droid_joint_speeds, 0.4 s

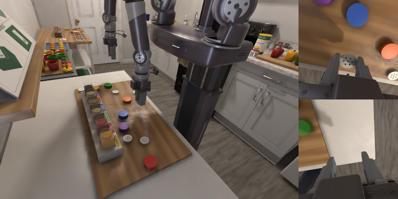R joints 50 31 41 99 0 9 -50, 266 -438 163, 0 0 -100, 0 -100 0, 56. L joints -42 54 28 110 -1 -11 46, 262 2 84, 0 0 -100, 5 -100 0, 36. Torso joints 873. Base. Camera 525 525 495, -43 -71 -57, -88 47 7

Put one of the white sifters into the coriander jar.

[0.00, 0.00, 0.00, 0.00, 0.01, 0.00, -0.01, 0.40, 0.52, -0.28, -0.40, -0.19, 0.03, 0.86, -0.41, 0.67, -0.001, 0.000, 0.000, 0.000]
